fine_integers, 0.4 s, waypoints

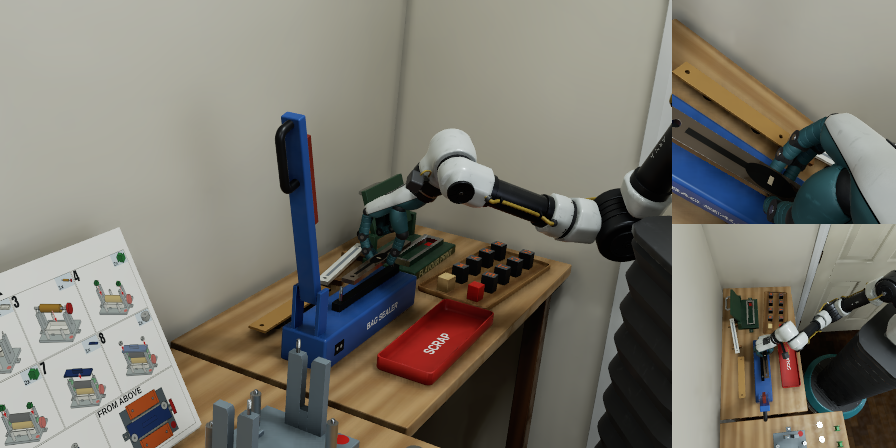R 456 -395 126, 0 4 -100, 82 -57 -2, 19, tips 15 30 124, 24 63 125, 6 64 125, -10 43 56, -22 42 51. Base. Camera 715 1134 748, -11 -93 -34, -99 9 7
45605,-39511,12625,-27478,-14462,-363,1858,1509,2986,12410,2397,6335,12540,625,6352,12484,-1004,4288,5592,-2183,4165,5059,0,0,0

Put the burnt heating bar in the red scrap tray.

36658,-33372,12280,-27086,-15228,-375,400,1712,5175,11695,2175,5168,12128,537,5291,12065,-1015,4313,5578,-2145,4166,5054,12,12,2
